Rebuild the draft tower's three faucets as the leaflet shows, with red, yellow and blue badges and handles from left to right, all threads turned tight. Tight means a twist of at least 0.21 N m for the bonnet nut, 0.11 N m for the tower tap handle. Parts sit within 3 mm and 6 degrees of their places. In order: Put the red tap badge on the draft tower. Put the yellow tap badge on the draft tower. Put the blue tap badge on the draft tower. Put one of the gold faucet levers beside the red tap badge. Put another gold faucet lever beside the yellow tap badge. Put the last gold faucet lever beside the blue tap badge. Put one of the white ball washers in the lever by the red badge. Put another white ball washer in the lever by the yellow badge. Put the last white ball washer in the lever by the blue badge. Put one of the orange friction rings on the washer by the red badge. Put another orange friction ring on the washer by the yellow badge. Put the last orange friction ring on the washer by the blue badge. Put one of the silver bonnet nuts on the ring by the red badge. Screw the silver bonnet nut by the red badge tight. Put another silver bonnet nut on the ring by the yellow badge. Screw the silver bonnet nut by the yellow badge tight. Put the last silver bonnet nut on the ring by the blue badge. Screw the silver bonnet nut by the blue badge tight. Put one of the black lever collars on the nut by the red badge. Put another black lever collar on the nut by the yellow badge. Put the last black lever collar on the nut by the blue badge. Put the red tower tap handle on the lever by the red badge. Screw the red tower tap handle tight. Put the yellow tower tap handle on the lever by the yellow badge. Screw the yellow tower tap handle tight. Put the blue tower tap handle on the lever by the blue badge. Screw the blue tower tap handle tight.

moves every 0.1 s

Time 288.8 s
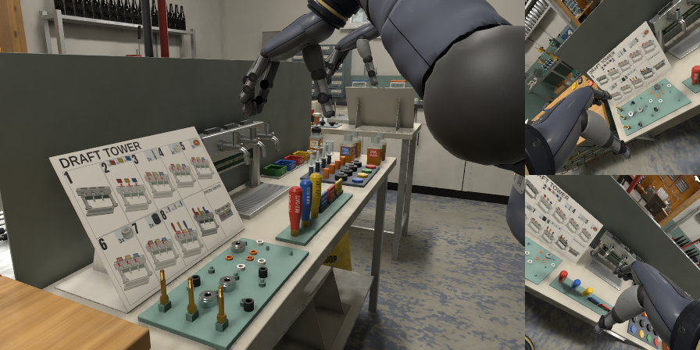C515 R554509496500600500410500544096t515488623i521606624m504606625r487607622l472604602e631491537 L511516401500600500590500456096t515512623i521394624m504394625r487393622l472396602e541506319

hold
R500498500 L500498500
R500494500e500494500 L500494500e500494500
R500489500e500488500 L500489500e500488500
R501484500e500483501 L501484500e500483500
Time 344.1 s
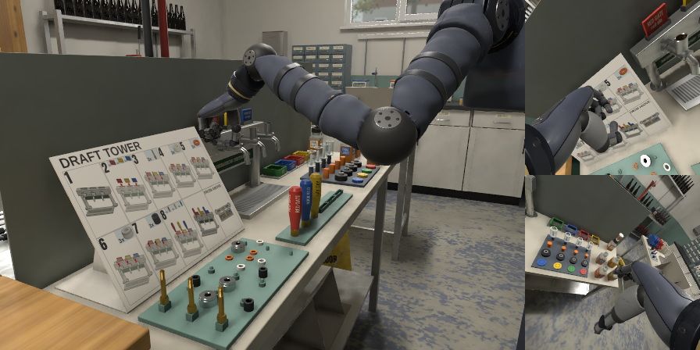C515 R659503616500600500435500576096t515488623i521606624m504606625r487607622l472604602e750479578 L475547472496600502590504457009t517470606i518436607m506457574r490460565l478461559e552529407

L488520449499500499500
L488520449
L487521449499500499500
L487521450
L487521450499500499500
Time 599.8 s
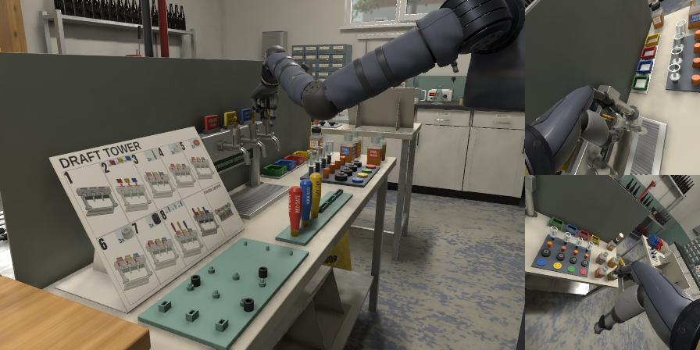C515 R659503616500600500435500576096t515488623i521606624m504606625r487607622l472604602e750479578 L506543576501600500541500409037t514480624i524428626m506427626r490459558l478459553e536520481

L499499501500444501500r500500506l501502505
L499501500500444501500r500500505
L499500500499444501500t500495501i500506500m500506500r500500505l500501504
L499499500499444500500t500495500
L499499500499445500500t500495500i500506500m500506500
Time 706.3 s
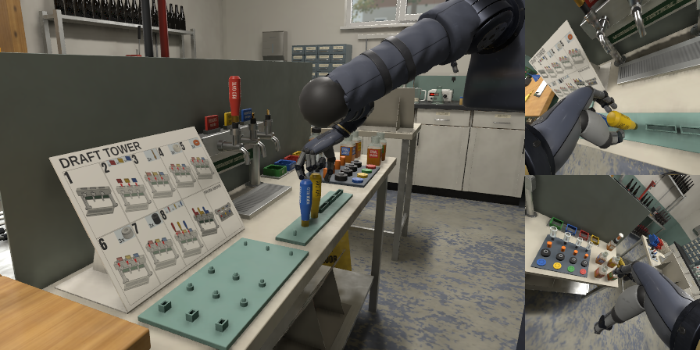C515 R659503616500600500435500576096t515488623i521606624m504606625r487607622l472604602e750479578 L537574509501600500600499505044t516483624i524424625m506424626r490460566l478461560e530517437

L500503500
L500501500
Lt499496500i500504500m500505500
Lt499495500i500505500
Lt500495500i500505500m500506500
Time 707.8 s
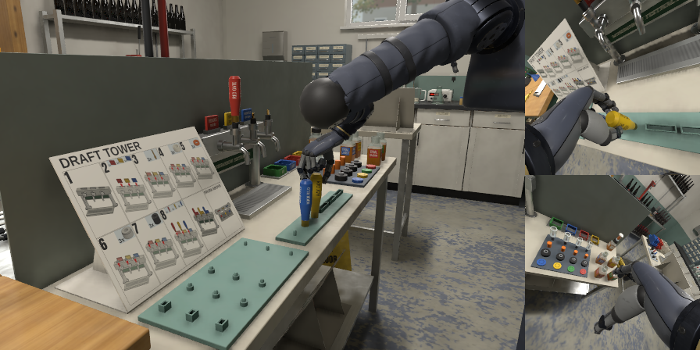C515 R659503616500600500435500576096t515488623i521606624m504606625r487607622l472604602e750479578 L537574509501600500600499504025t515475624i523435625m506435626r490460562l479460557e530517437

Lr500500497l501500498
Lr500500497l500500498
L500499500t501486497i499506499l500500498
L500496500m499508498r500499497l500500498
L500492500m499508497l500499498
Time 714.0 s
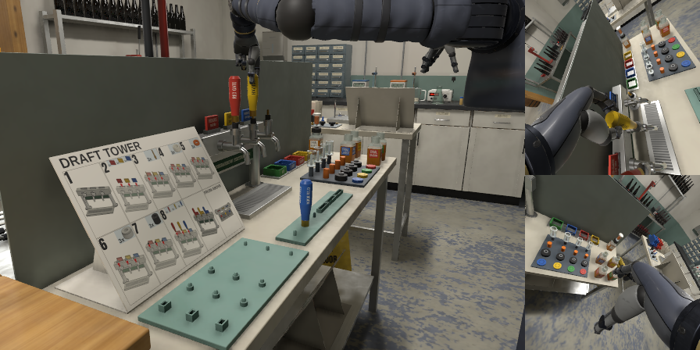C515 R659503616500600500435500576096t515488623i521606624m504606625r487607622l472604602e750479578 L494509552499600497482497402025t514474624i524435625m506435625r490457556l478458551e519477461

L501502501501540499500
L501502501500529500500t501491498i500504499m500505498
L501502501500515500500t499500500i500499500m500500501
L500502500500503500500t500501500i500498500m500498500
L500502500500494500500t500502500i500497500m500497500e497498493
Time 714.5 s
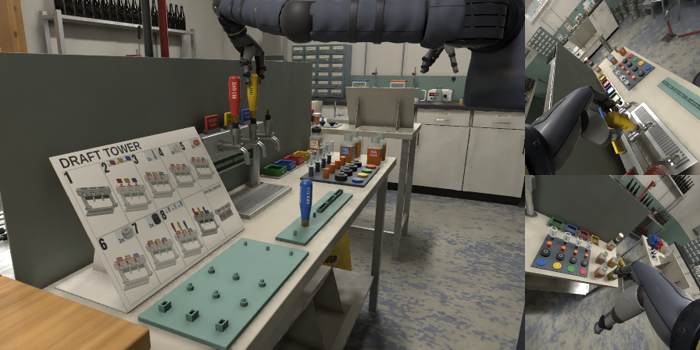C515 R659503616500600500435500576096t515488623i521606624m504606625r487607622l472604602e750479578 L494509553499600498444498417028t514477625i524434625m506434625r490457556l478458551e522477473

L499501500499480500500t500502500i500496500m500496500
L499499500500463500500t500504500i500495500m500494500r500501502l500501501
L500498499500453500500i500496500m500495500r500500504l501502505
L501498498501451500500t501501500r500501504l500501503e497492464
L500498499501452500500i500498500r501503504l501502503
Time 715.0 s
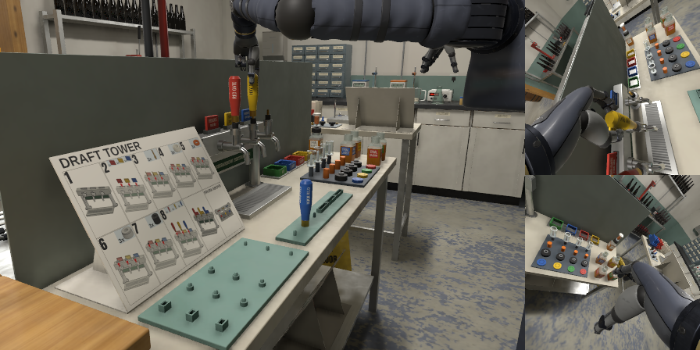C515 R659503616500600500435500576096t515488623i521606624m504606625r487607622l472604602e750479578 L494510552500600497505497400038t514481625i524428625m506427625r490458560l478460555e519475457

L500499500501452500500m500499500r500502504l501502503
L500499501500452500500r500501505
L500500500500450500500
L500499500500447500500t500497500i500501500m500502500l500499502
L500499500500445500500t500494500i500504500m500505500r500500501l500499502e504489532
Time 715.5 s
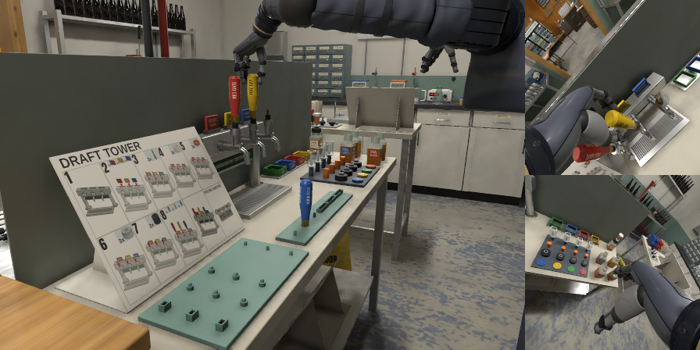C515 R659503616500600500435500576096t515488623i521606624m504606625r487607622l472604602e749480578 L494509552502600499582497443038t515480625i524427625m506427625r490460565l479462558e520470458

L500499500500445500500
L500500500499449500500t500495500i500504500m500505500e509491541
L500501500499456500500t500500499i500504501m500505500
L500500500499471500500m500505500
L500500499499487499500t501500500i500505500m500500499
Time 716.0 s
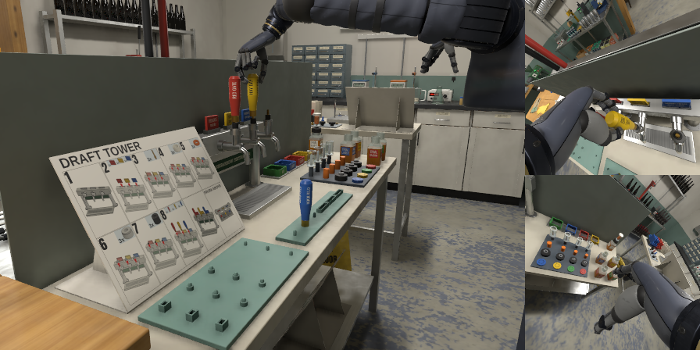C515 R659503616500600500435500576096t515488623i521606624m504606625r487607622l472604602e750479578 L493509552502600501598498520028t514476624i524433626m506433626r490460566l478461559e523467476

L501500499499506499500t501501500i500507499m500499499
L501500499500523500500t501499500i500502499m500502499
L501500499500538500500t500493499i499504499m500505499r500500499l500500499e492500468
L501500500500547499500t500488497i499506498m500507498r500500497l501500497
L501500500500551499500t501485497i499509498m500508498
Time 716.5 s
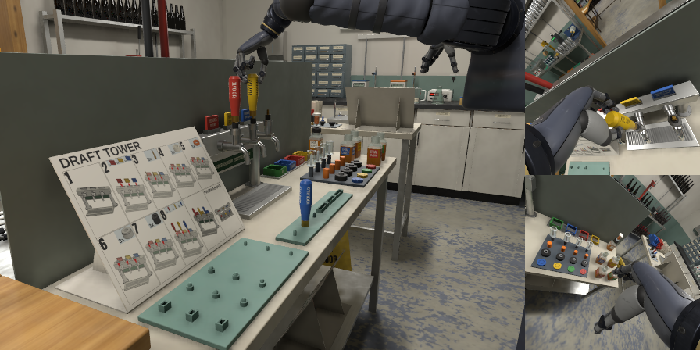C515 R659503616500600500435500576096t515488623i521606624m504606625r487607622l472604602e750479578 L493509552502600499597497474026t516475624i524435626m506435625r490460565l479461558e521467465

L501500500500553500500t501484496i498510497m500508497r500500497l501499497
L501500500501551500500i498510497r500500497e496509475
L501500501501549499500r500500497l500500498
L501500500501548499500r500500497l500500498
L501500500501548500500
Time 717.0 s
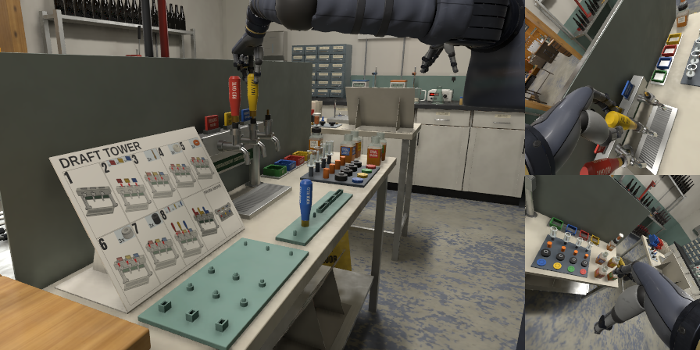C515 R659503616500600500435500576096t515488623i521606624m504606625r487607622l472604602e750478578 L494509553501600497538497407025t516475624i524435625m506435625r490460560l479460554e519473454

L501500501500548500500t500485496r500499497l500499498
L501500500500549499500
L500500500501547499500
L501500500501541500500r500499499l500499499
L501500500500531500500t500490498i499505499m500505499
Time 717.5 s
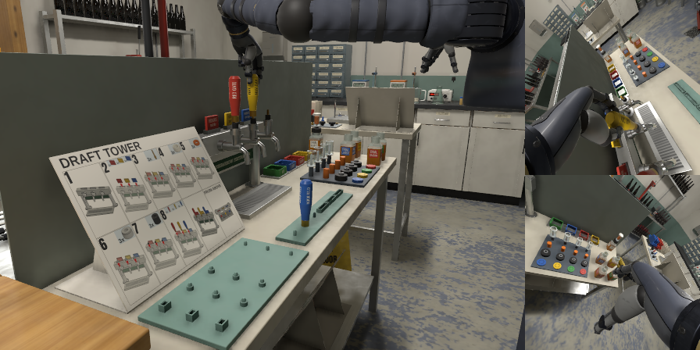C515 R659503616500600500435500576096t515488623i521606624m504606625r487607622l472604602e750478578 L494509553500600498456498410025t515475624i524436625m506435625r490459557l478459552e520477468

L500500500500517500500t500498500i500501500m500501500r500501500l500501500
L500500500500499501500t500501500i500499500m500499500r500501501l500501501e499495498
L499500500499474501500t500502500i500497500m500497500
L499500499499456500500t500502500i500496500m500496500
L500500499501450500500t500504500i500493500m500494500r500500501l501500501
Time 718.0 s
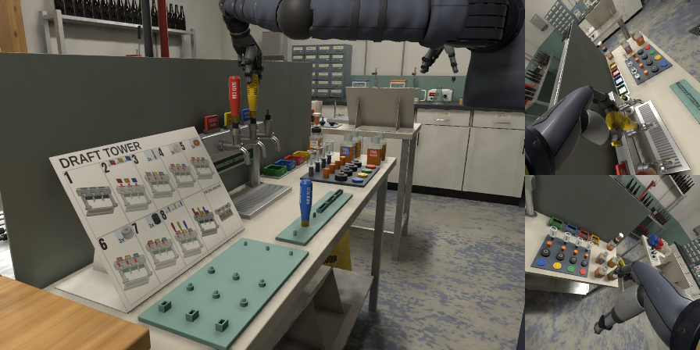C515 R659503616500600500435500576096t515488623i521606624m504606625r487607622l472604602e750479578 L494509553500600496475496403031t515478624i524432626m506432625r490460558l478459553e520476463

L500499499501451500500t500502500m500495500r500500502l501501504
L500499500501453500500m500496500r500499504
L500499501500454500500t500499500r500500504l500500503e501487490
L500500501500452500500r500500504l500500503e501491502
L500500500500449500500l500500502
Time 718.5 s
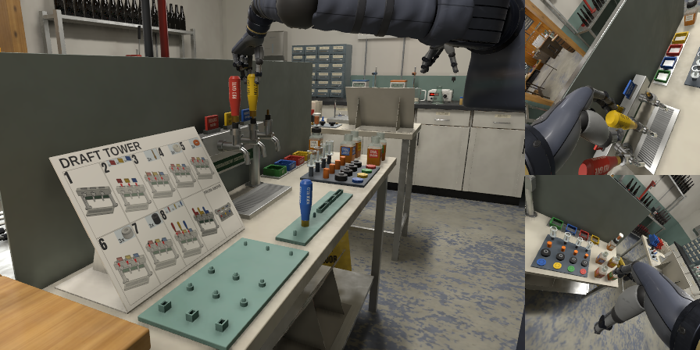C515 R659503616500600500435500576096t515488623i521606624m504606625r487607622l472604602e750479578 L493509552502600498550497414038t515480624i524427626m506427625r490459562l479460557e519471455

L500500500500447500500t500495500i500506500m500505500r500500503l500501502
L500500500500445500500
L500500500500444500500t500495500i500506500m500505500
L500500500499444500500t500499500i500506500m500505500
L501500500498456500500t500501500i500506500m500505500
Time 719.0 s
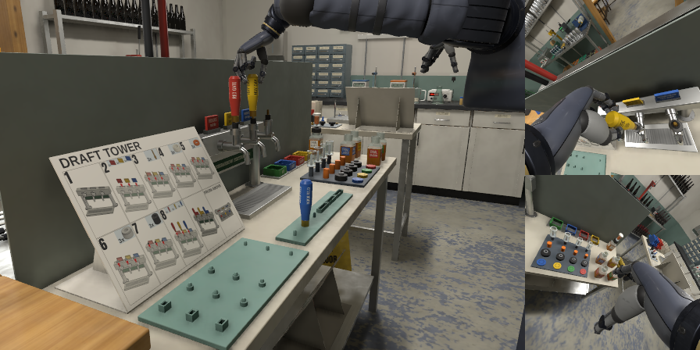C515 R659503616500600500435500576096t515488623i521606624m504606625r487607622l472604602e750479578 L493509552502600501600498495028t515476625i524433626m506432625r491460566l478461559e522469472

L501500500499478500500i500501500m500505500
L501501499t501492499i499503499m500503499
Lt501486497i499506498m500505498r500500497l501499498
L502500498499500499500t501483496i499508497m500506497
Lm499507497r500500497l501499497
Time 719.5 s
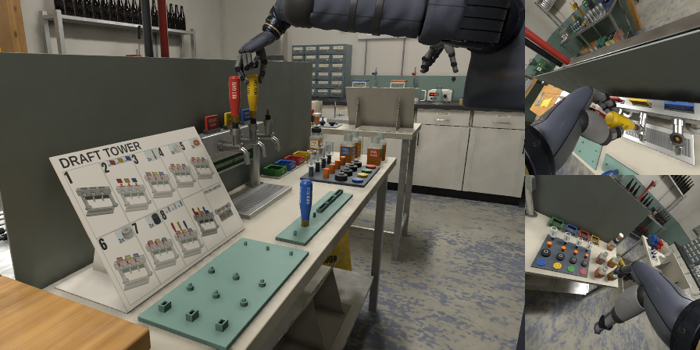C515 R659503616500600500435500576096t515488623i521606624m504606625r487607622l472604602e750479578 L493509552502600501597498524025t516475624i524436626m507434626r491460564l479460558e524469478

Lt500484496i498509497m499508497r499500497
L501500499500507500500l500500498
L501500499500520500500m500508497r500500497l500500498e495497482
L501500499500534499500l500500498
L501500499500545499500r500499497l500499498
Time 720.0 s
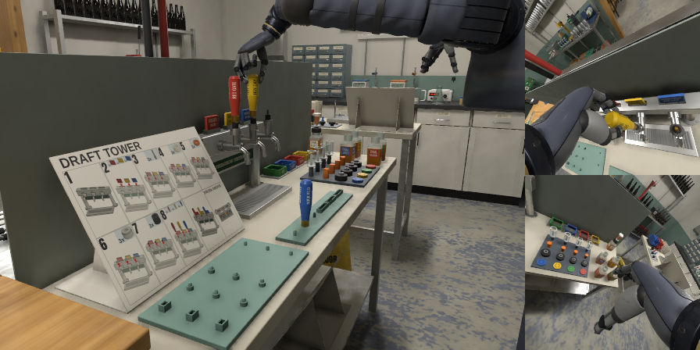C515 R659503616500600500435500576096t515488623i521606624m504606625r487607622l472604602e750479578 L493509553502600500600498497024t515474624i524436625m506434625r490460560l479460554e522468471

L500501499500551499500
L500500499500553500500r500499498l500499498e494509464
L500500499501552500500
L500500499501550499500
L500501499501548499500r499499499l500499499
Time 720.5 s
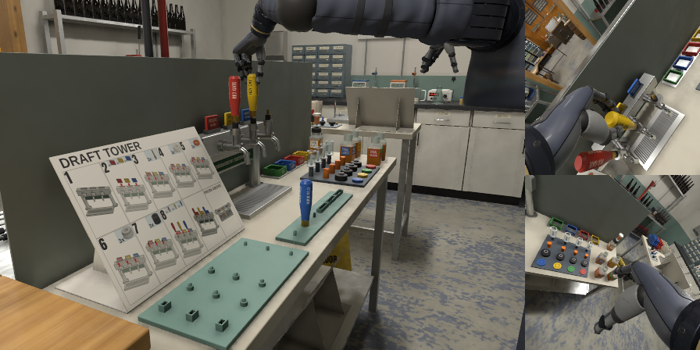C515 R659503616500600500435500576096t515488623i521606624m504606625r487607622l472604602e750478578 L494509553502600497557497418024t515474624i524436625m506434625r490459557l478459552e519473455

L500500500501548500500
L500500500501549500500e501508510
L499500500501549500500
L499500500500548499500
L500500501500543499500
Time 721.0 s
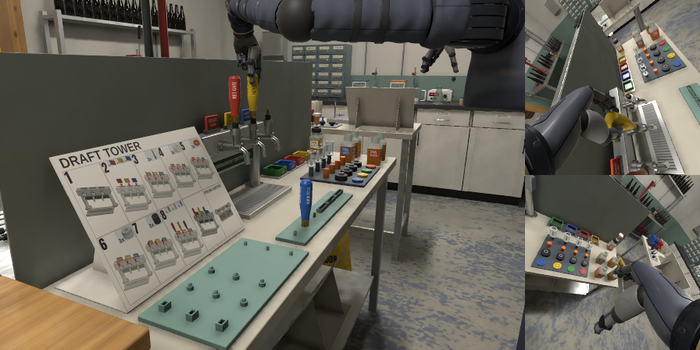C515 R659503616500600500435500576096t515488623i521606624m504606625r487607622l472604602e750479578 L494509552499600497473497404024t516474624i524436625m506434625r490458556l478458551e520477463

L500500501501535499500t499487497i499507498m500506498
L500500501501522500500t499496499i500502499m500502499
Lt500501500i500499500m500499500
L500500501500497500500t500502500i500498500m500497500
L499500500500487500500t499502500i500496500m500496500e496499484
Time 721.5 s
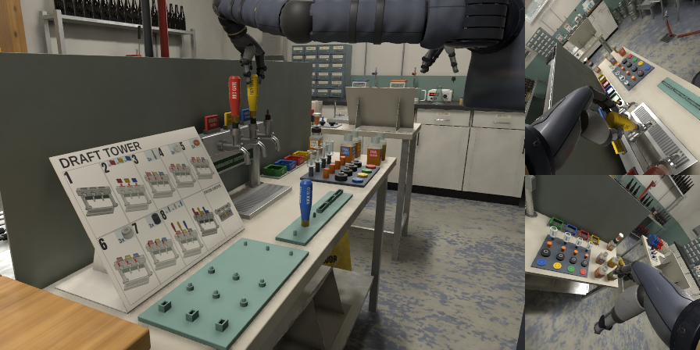C515 R659503616500600500435500576096t515488623i521606624m504606625r487607622l472604602e750479578 L494509553499600498444498417029t517478625i524435625m506433625r490458556l478458551e522477473

L499501500499471500500t499503500i500495500m500495500
L499500499499457500500t499504499i500493500m500495500r500500502l501502503
L500499499500452500500t499502500r500502506l501503504
L500499499501452500500t499500500r500500505l500501503e498491470
L500500500501452500500t500499500r500500502l501502503
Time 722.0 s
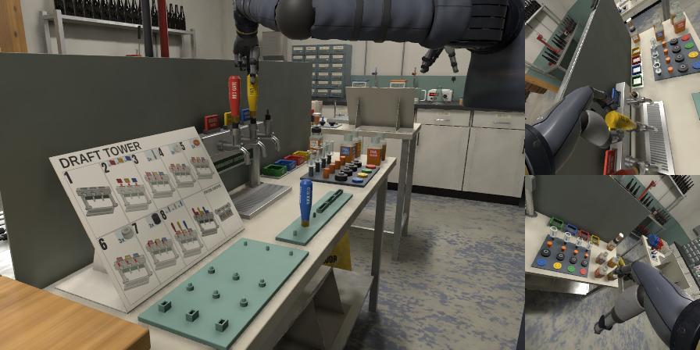C515 R659503616500600500435500576096t515488623i521606624m504606625r487607622l472604602e750479578 L494509553500600497504497400039t515481624i524427625m506427625r490459560l478460554e519475456

L500500500501452500500r500500502l501502503
L500500501500451500500
L500500500500448500500r500500502l500500502
L500500500500445500500t500495500i500504500m500505500r500501503l500499502
L500499500500444500500l500499502e506487536
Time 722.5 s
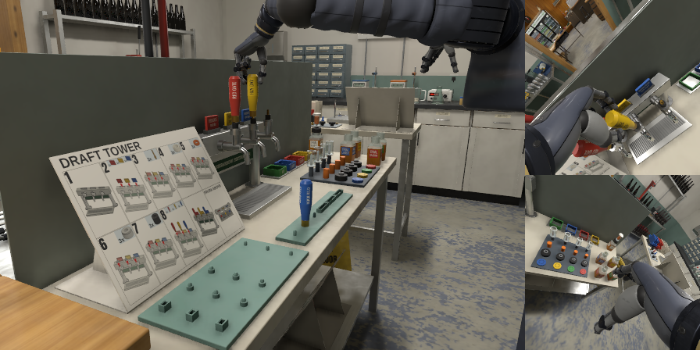C515 R659503616500600500435500576096t515488623i521606624m504606625r487607622l472604602e750479578 L494510552502600499582498442038t515480624i524427625m506427625r490459564l479462558e520470460

L500499500499446500500i500504500m500505500
L500499500499452500500t500496500i500504500m500505500
L501500500499463500500t500501500i500504500m500505500
L501501499499479500500i500504500m500499500
L500501499499497499500i499505500m500499499
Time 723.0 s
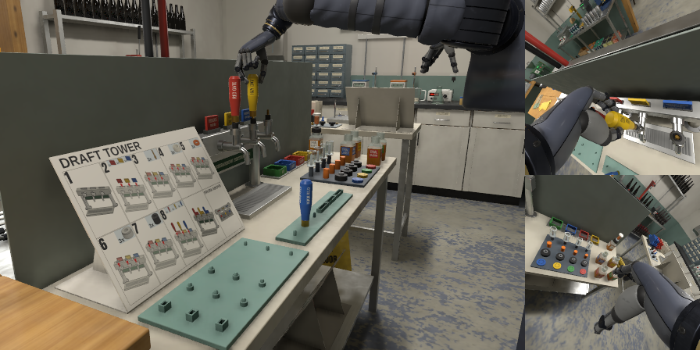C515 R659503616500600500435500576096t515488623i521606624m504606625r487607622l472604602e750479578 L493509553502600501597498523028t515477624i524434625m506433626r490460566l478461560e524468477

L501501499499516499500t500494499i499502500m500504499
L501500499500531500500t501488498i499504499m500507499r500499498l501500498e492501473
L501500499500543500500t501485497i499506498m500508498r500500497
L500500500500550499500t501485496i499508497m500508497r500500497l501500497
L500500500500552499500t500484495m500509496r500500497e494508464
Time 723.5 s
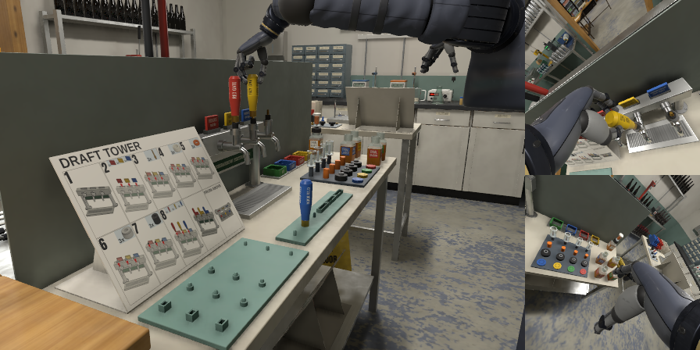C515 R659503616500600500435500576096t515488623i521606624m504606625r487607622l472604602e750479578 L494509552503600499594497465025t516474624i524435625m506434625r490460563l479461557e520469463

L500500500501552500500t500484496r500500497l501500497
L500500500501550500500r500500497
L500500500501549499500r500500497l500500498
L500500501501548499500m499508497r500499497l500500498
L500500501501548500500e500508510
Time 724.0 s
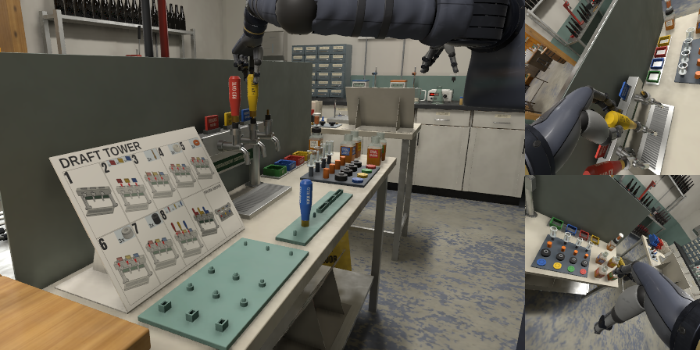C515 R659503616500600500435500576096t515488623i521606624m504606625r487607622l472604602e750478578 L494510553501600497529497404025t516474624i524435625m506434625r490460559l479461554e519475455

L500500501501549500500r500499498l500499498
L500500501501549499500
L500500501501544499500
L500500501500537500500t499486497i499506499m500507498r500499499l500499499
L501500501500524500500t499494499i500503499m500503499l500499500
